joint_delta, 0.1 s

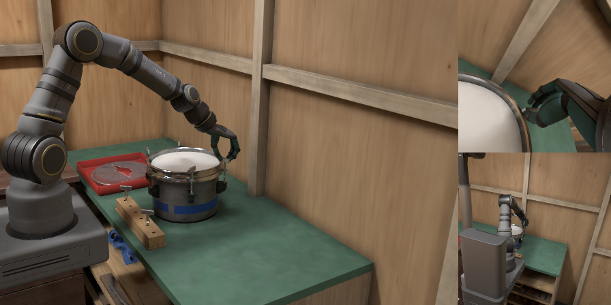R joints -32 25 -24 103 -24 19 56, 572 71 180, 8 7 -99, 93 -35 5, 12, tips 13 29 103, 20 53 104, 5 54 104. Torso joints 568. Base. Camera -92 -998 618, 51 80 -32, 85 -53 2

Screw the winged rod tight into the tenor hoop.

R411540419468483569645488t504522490i499490496m499489495
